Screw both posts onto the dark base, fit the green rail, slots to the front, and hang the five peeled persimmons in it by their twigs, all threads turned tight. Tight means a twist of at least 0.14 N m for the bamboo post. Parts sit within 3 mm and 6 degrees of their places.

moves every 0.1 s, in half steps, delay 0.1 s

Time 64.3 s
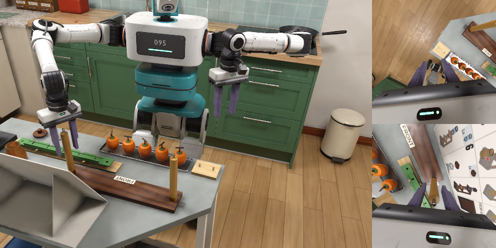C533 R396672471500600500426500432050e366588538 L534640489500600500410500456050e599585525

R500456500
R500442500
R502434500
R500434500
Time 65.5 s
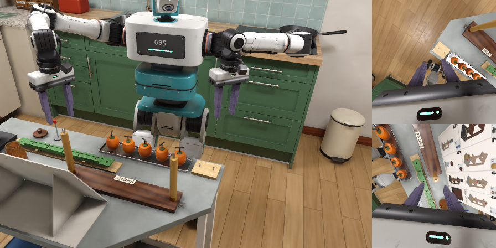C533 R393642476500600500433500425064e365576544 L534640489500600500410500456050e599585525

R468582553500478500500
R466588555500476500500e457532545
R468590555502474500500
R470590556500474500500
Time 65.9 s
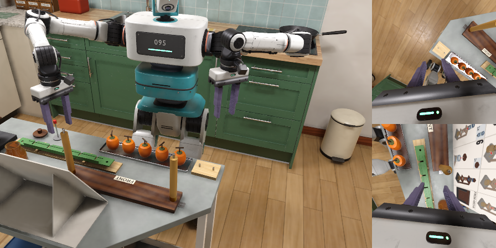C533 R386660487500600500447499415064e355582553 L534640489500600500410500456050e599585525

R468590553500476500500
R471580550500478500500
R476570544500480500500
R482552533500484500500
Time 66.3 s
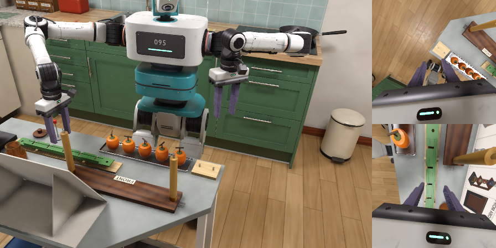C533 R380678498500600500463499407064e349590563 L534640489500600500410500456050e599585525

R486536522500488500500
R492518509
R497506504
hold
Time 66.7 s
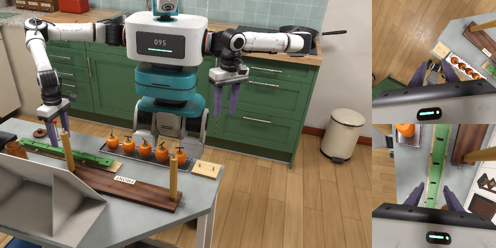C533 R377685502500600499470499405064e346594567 L534640489500600500410500456050e599585525

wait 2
R500520498
R500540498
R500548500e504508487
R500544500
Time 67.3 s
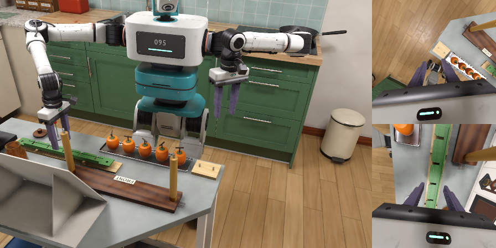C533 R377689502500600500470500405064e347596566 L534640489500600500410500456050e599585525

R500536500500500500500
R500530500
R500516500
hold
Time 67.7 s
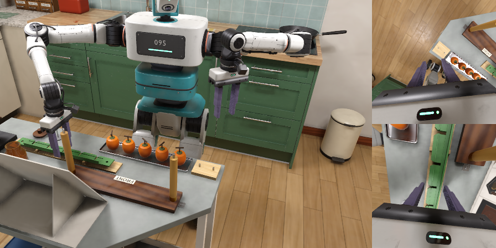C533 R377697502500600500470500405064e348598563 L534640489500600500410500456050e599585525

hold
R500500500500500500472
hold
hold
hold
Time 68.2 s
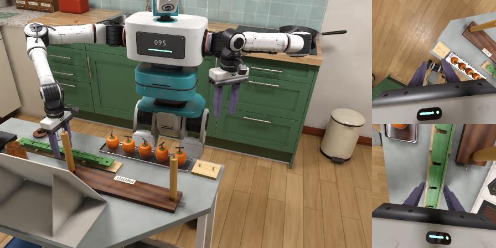C533 R377698502500600500470500405064e348598563 L534640489500600500410500456050e599585525

hold
hold
R500496500
R500480500
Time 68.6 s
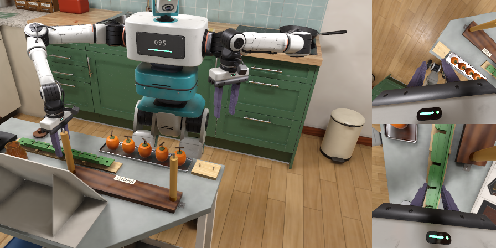C533 R377698502500600500470500405043e348598563 L534640489500600500410500456050e599585525

R500462498500500500490
R500454500
R500456500
R500472500
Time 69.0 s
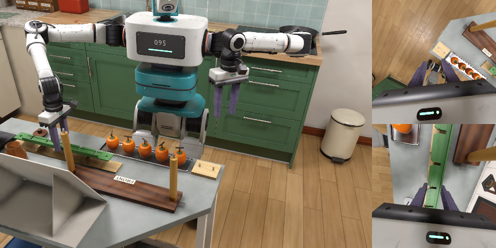C533 R377690502500600500470500405043e347596565 L534640489500600500410500456050e599585525

hold
hold
hold
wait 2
R507468497
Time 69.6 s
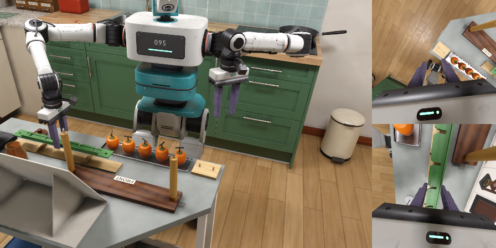C533 R377688502500600500470500405043e347595566 L534640489500600500410500456050e599585525

R516436491
R538422478
R560426470e524462458
R574438460e533464443
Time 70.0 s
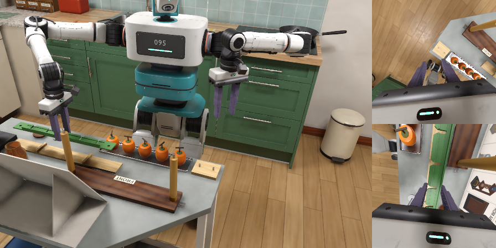C533 R383675499500600500470500405043e348591565 L534640489500600500410500456050e599585525

R583450454e543468432
R590458453
R590460451
R590462453
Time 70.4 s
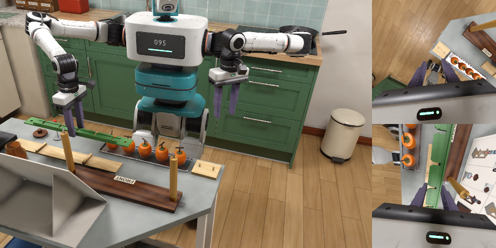C533 R402664489499600500470500405043e357584551 L534640489500600500410500456050e599585525

R590462453
R590462453
R590460451
R590460451
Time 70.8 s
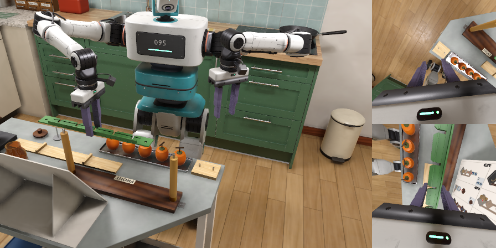C533 R421656479500600500470500405043e371580537 L534640489500600500410500456050e599585525

R588462453
R581466458
R570470462
R552478471
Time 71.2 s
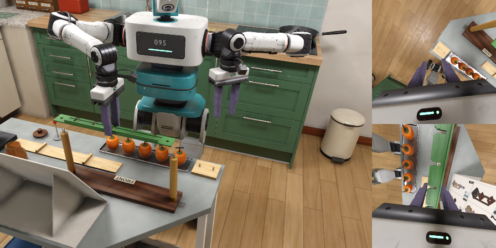C533 R440648470500600501470500405043e388577526 L534640489500600500410500456050e599585525

R536484480
R518492491
hold
hold
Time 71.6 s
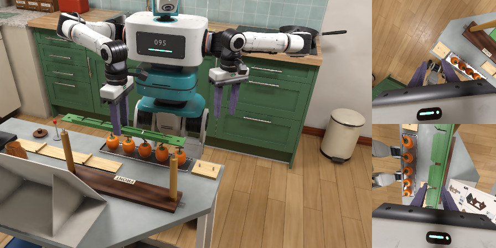C533 R446645466500600500470500405043e398577523 L534640489500600500410500456050e599585525

hold
hold
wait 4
R495500483
R490502466
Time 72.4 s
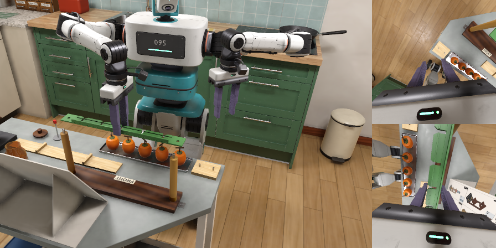C533 R446645466500600500470500405043e397577523 L534640489500600500410500456050e599585525

R489506457
R489506461
R492508474
R496510487
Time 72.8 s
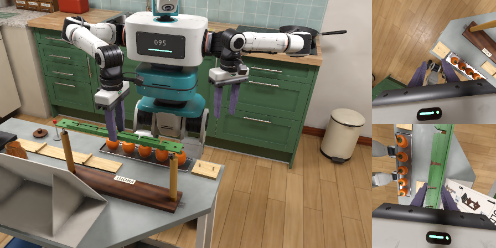C533 R444646458500600501470501405043e403580521 L534640489500600500410500456050e599585525

R499508494
hold
hold
hold
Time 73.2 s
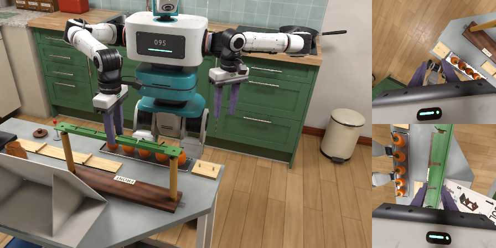C533 R443648456500600500470500405043e404581520 L534640489500600500410500456050e599585525

hold
R500500502
R500502502
R500504502500502500500
R500508502
R500510500
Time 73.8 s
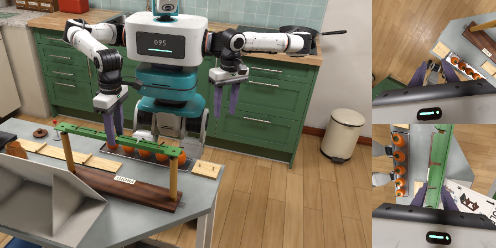C533 R443648457500600500470500405043e403581520 L534640489500600500410500456050e599585525

R500510500
R500516500
R500524500
R500520500
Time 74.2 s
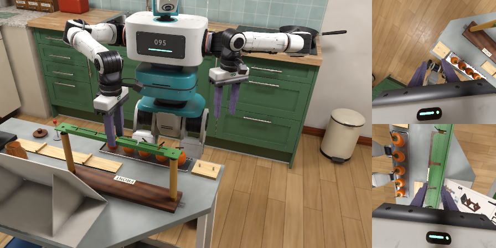C533 R443650457499600500469500405043e403582520 L534640489500600500410500456050e599585525

R500518500
hold
R498520500
hold
hold
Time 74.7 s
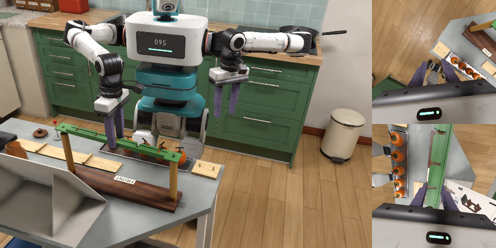C533 R444651457499600499469499405043e403583520 L534640489500600500410500456050e599585525

R500506500
R500492500
R500480500
R500468500
R501468504
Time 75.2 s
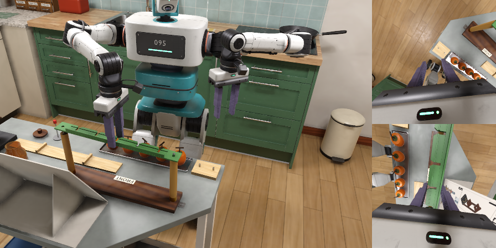C533 R443650457500600500470500405043e403582520 L534640489500600500410500456050e599585525

R502474511
R508482524
R512490537
R510496534e482482511
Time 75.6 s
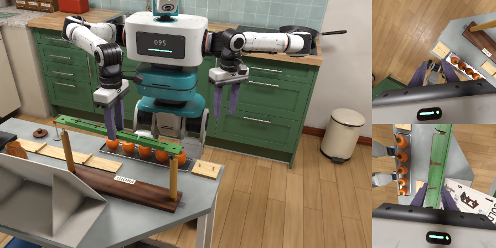C533 R444644459500600500469500405043e402579521 L534640489500600500410500456050e599585525

R508496526 Le500494502
R506498513
hold
hold
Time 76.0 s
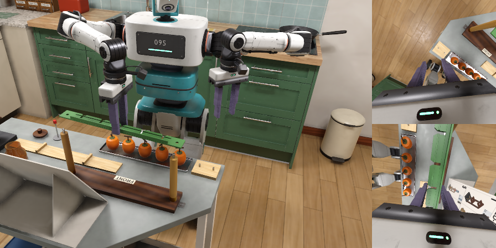C533 R446643465500600500469500405043e399576523 L534640489500600500410500456050e599584525

hold
hold
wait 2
R495504485500498498500
R489510470501498496500
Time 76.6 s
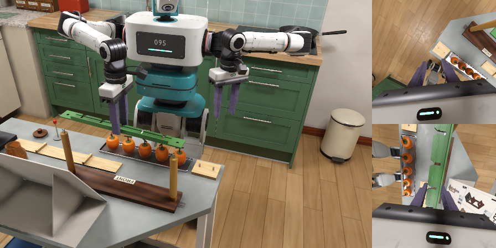C533 R446643465500600500470500405043e399576523 L534640489500600500410500456050e599585525

R488514463499500496500
R490514466498500498500
R494512477498500498500
R496512487
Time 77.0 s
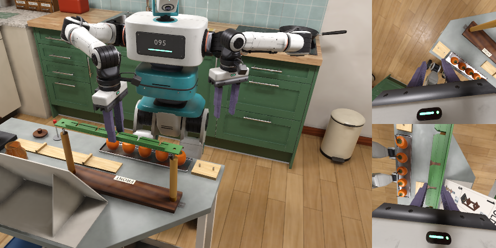C533 R444646457503600500470501405043e402580521 L534640489500600500410500456050e599585525

R497508495
hold
R500500500
hold
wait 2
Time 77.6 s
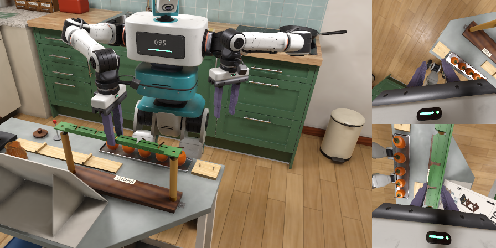C533 R443648456503600500470501405043e402581521 L534640489500600500410500456050e599585525

R502502502
R502506500
R500508500
R500508500
R500510500
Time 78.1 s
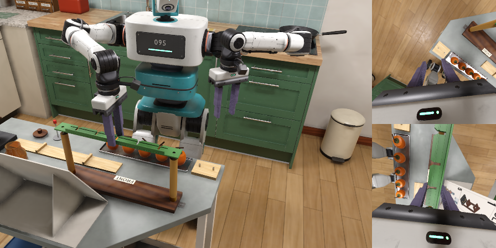C533 R444649456503600500470501405043e402581520 L534640489500600500410500456050e599585525

R500514500
R500516500
R500514500
R500512500
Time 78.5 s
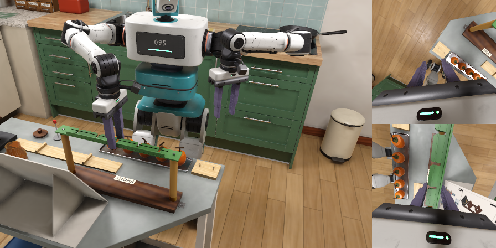C533 R444652456503600500470501405043e402583520 L534640489500600500410500456050e599585525

R500508500
hold
R500502500502500502500
hold
